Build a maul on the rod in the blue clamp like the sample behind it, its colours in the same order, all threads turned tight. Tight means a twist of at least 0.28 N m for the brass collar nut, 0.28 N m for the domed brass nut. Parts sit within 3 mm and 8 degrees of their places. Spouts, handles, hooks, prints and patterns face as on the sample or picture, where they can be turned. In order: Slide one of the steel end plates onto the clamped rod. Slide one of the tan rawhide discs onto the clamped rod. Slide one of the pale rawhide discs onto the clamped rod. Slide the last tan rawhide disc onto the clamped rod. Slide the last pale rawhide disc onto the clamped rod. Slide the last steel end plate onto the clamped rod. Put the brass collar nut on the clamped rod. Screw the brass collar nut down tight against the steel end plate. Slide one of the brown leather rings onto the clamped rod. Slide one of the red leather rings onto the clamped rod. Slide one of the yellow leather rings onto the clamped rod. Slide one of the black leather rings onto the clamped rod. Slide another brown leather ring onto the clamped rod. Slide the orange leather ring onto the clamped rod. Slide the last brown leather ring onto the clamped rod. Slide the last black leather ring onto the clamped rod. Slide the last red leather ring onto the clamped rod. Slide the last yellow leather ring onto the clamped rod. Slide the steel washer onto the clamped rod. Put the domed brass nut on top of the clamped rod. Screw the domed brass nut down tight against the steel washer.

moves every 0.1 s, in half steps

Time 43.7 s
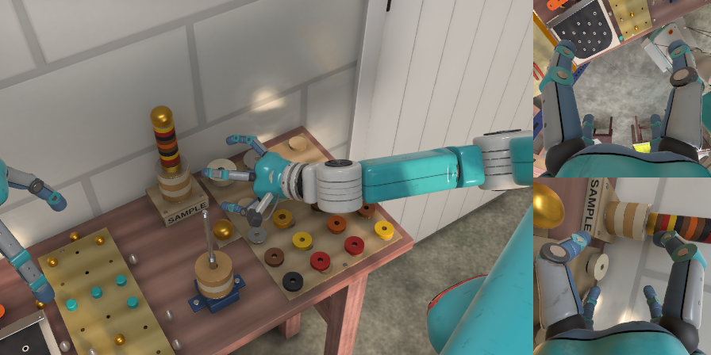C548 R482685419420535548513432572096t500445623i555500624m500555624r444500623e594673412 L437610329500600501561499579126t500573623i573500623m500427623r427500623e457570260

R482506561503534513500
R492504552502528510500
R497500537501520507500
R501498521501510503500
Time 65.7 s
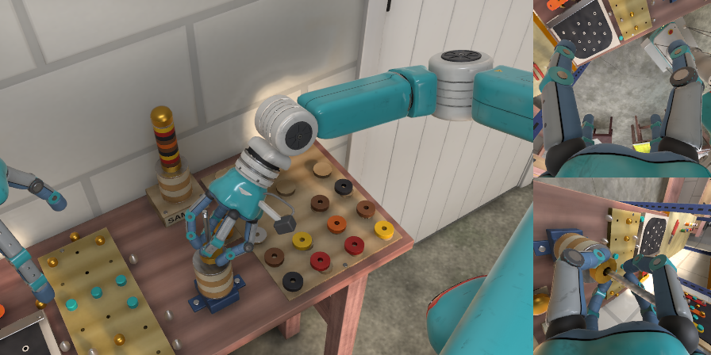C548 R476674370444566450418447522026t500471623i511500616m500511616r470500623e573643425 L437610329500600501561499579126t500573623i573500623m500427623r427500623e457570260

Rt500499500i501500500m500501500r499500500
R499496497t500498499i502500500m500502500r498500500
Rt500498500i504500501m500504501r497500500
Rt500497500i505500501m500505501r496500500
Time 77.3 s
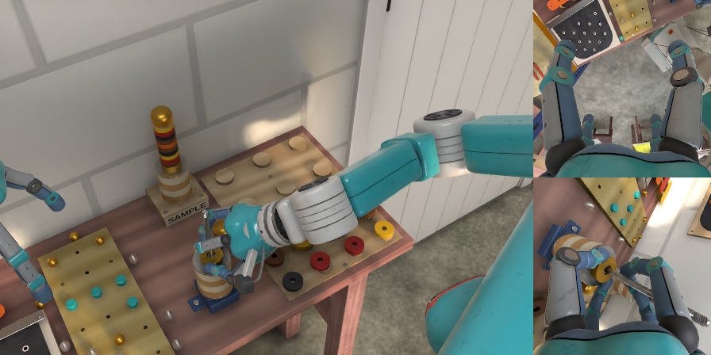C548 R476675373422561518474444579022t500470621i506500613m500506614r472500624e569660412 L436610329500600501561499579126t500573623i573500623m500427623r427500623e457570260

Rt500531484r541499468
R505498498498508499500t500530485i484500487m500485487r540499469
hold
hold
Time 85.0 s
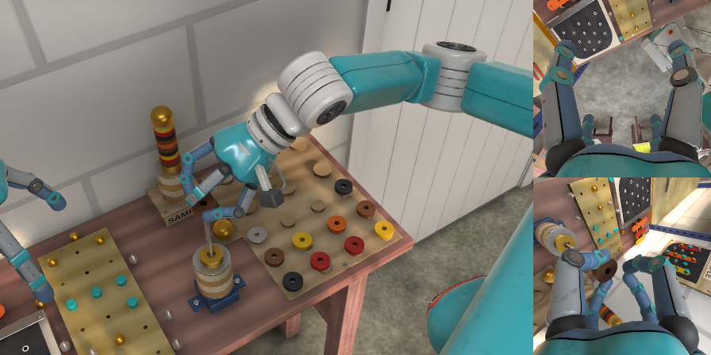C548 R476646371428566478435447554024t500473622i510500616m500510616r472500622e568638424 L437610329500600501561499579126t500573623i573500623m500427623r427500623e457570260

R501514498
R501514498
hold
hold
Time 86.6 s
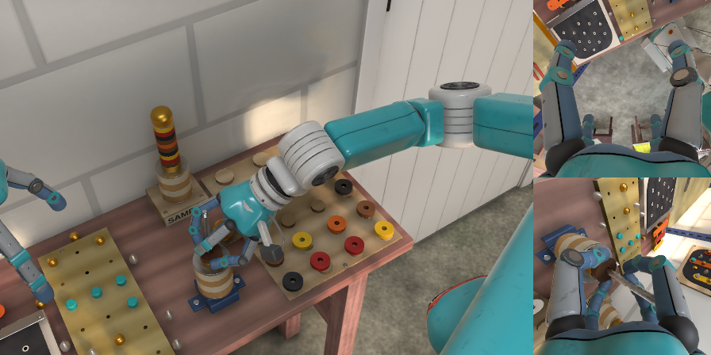C548 R476673371428566478435447555027t500471623i510500616m500511616r471500623e574653420 L437610329500600501561499579126t500573623i573500623m500427623r427500623e457570260

Rt500498500i504500501m500504501r497500500
Rt500497500i505500501m500505501r496500500
Rt500489501i519500505m500519505r489500501
Rt500488500i521500505m500521505r488500500
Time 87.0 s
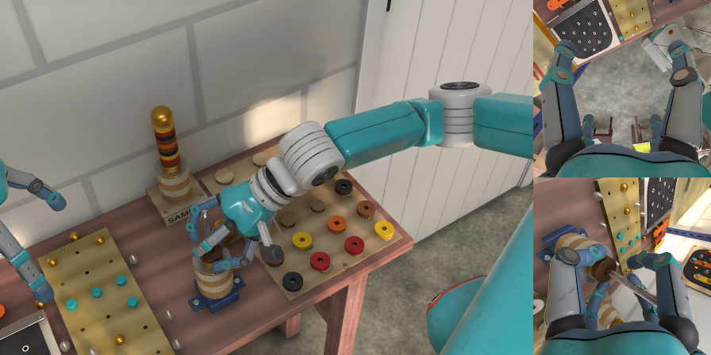C548 R476673371428566478435447555045t500463623i521500619m500522619r464500623e574653420 L437610329500600501561499579126t500573623i573500623m500427623r427500623e457570260

Rt500494500i519500504m500519504r494500500
Rt500501500i512500502m500512502r499500500
R504496500i507500501r502500500
R518498505i504500501m500504501
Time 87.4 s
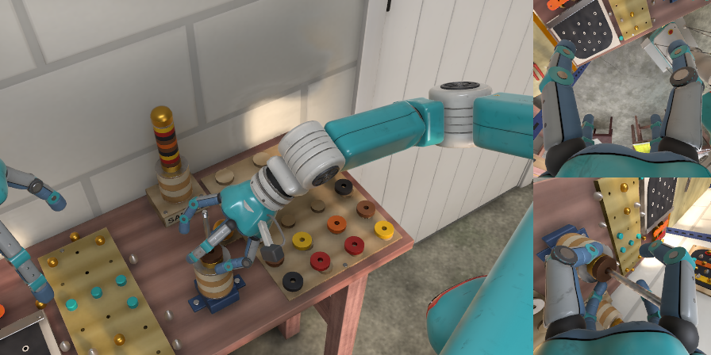C548 R476673371428566478435447555062t500462623i537500622m500537622r461500623e574653420 L437610329500600501561499579126t500573623i573500623m500427623r427500623e457570260

R537502510500504500500
R561510518500506500500
R579520520500508500500
R589528523500510500500e588520518
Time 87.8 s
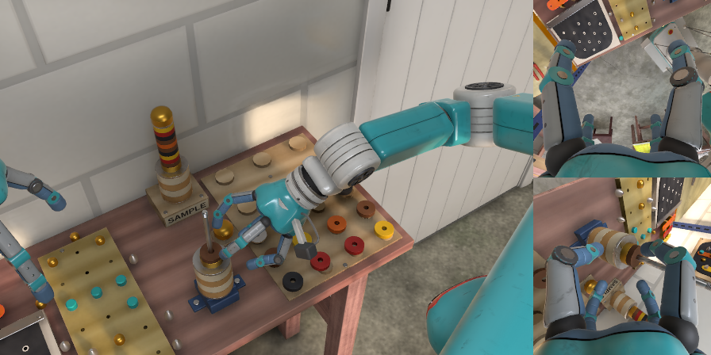C548 R490676375427566482438447558063t500462623i538500623m500538623r461500623e586656424 L437610329500600501561499579126t500573623i573500623m500427623r427500623e457570260

R593534525500510500500e597518516
R593540525500510500500e603516510
R591542524500510500500t500499500
R587538524500510500500
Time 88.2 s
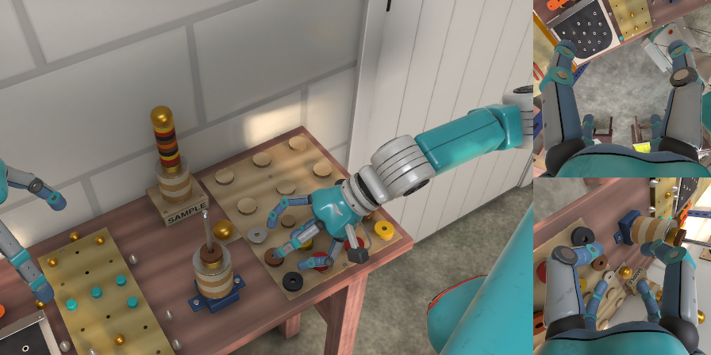C548 R507684381426566487442448562063t500462623i538500623m500538623r461500623e607660426 L437610329500600501561499579126t500573623i573500623m500427623r427500623e457570260

R581534521500508500500
R565526518500506500500
R546518512500504500500
R524508506
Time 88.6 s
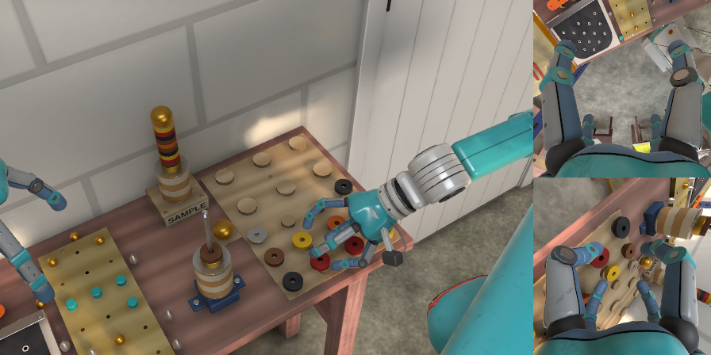C548 R522691385425566490445448565063t500461623i538500623m500538623r461500623e624660425 L437610329500600501561499579126t500573623i573500623m500427623r427500623e457570260

hold
hold
hold
hold
R487508498
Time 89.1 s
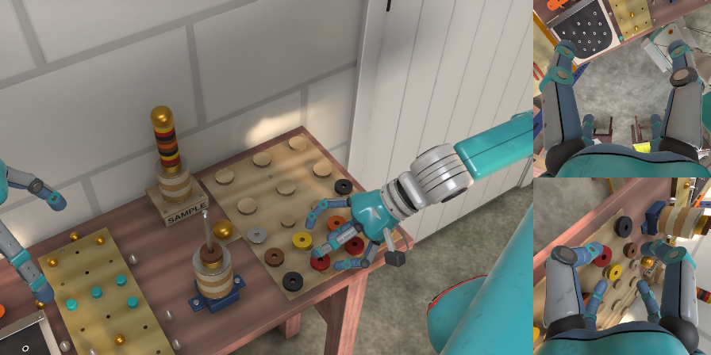C548 R522691385425566490445448565063t500461623i538500623m500538623r461500623e625660425 L437610329500600501561499579126t500573623i573500623m500427623r427500623e457570260

R475518496
R473522495
R481524497t500504500i496500500m500496500r504500500
R496518500t500512500i488500500m500488500r512500500
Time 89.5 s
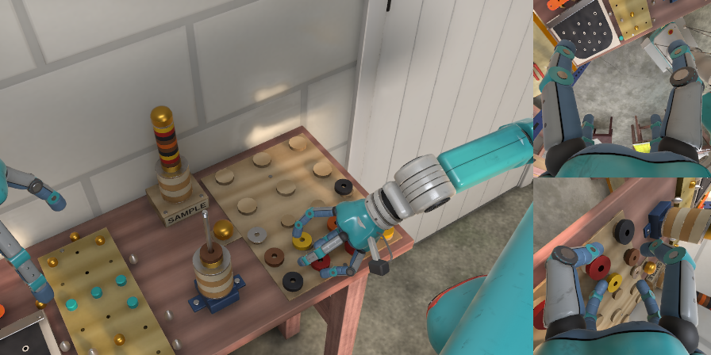C548 R517696384425566490445448565060t500463623i536500623m500536623r463500623e621663423 L437610329500600501561499579126t500573623i573500623m500427623r427500623e457570260

R506510501t500512500r512500500
R507504499t500506500i495500500m500495500r506500500
Rt500503499i494500498m500494498r507500498
Rt500508497i488500496m500488496r514500495
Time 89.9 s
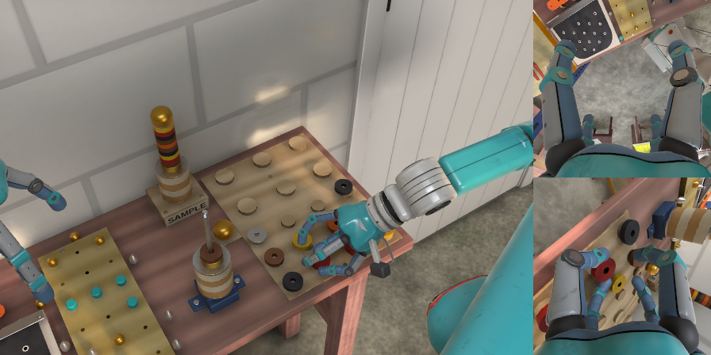C548 R517697384425566490445447565043t500471623i527500623m500528623r470500623e622664422 L437610329500600501561499579126t500573623i573500623m500427623r427500623e457570260

Rt500513495i483500493m500483493r519500492
R501494498
R498480499t500515495i490500496m500490496r519500493
R492462498i495500499m500495499
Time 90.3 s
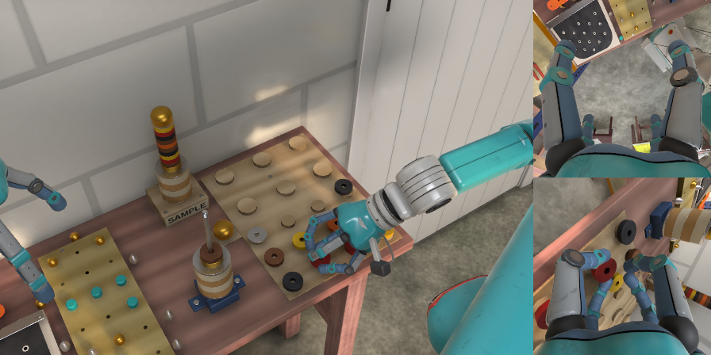C548 R517695384425566490445448565025t500473623i510500616m500511616r472500622e622664422 L437610329500600501561499579126t500573623i573500623m500427623r427500623e457570260

R480440494502494501500i498500500m500498500
R468424488500488500500e445462533
R458416485500486500500e433452535
R452414484500486500500
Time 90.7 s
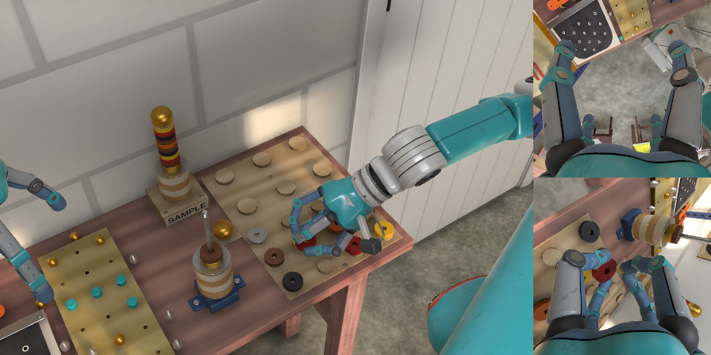C548 R510679382426566484440447560023t500473623i509500616m500510616r472500623e611656428 L437610329500600501561499579126t500573623i573500623m500427623r427500623e457570260

R448412483500484500500
R445414481500484500500
R442418482500484500500
R440418481500484500500
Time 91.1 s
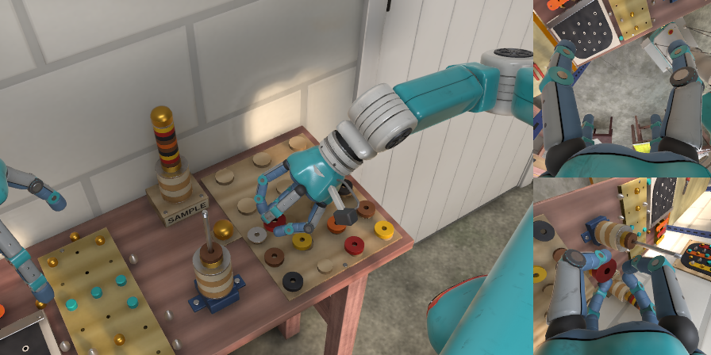C548 R498662378429566476433447552023t500473623i509500616m500510616r472500623e595647432 L437610329500600501561499579126t500573623i573500623m500427623r427500623e457570260

R437420479500484500500
R435426478500484500500
R435434478499486502500
R435444478499488502500
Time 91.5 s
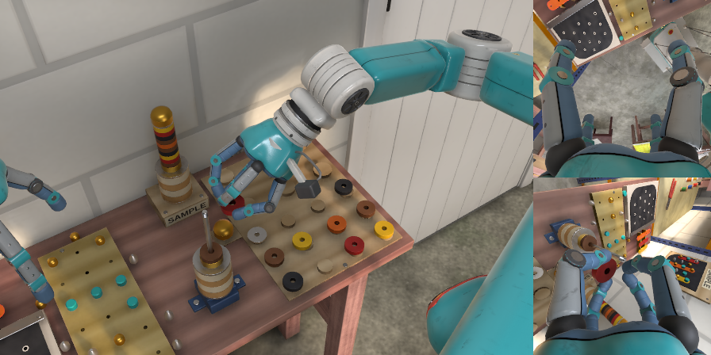C548 R483648373432566468428447545023t500473623i509500616m500510616r472500623e578637430 L437610329500600501561499579126t500573623i573500623m500427623r427500623e457570260

R446468482500492500500
R462490487502494501500
R481500493
hold
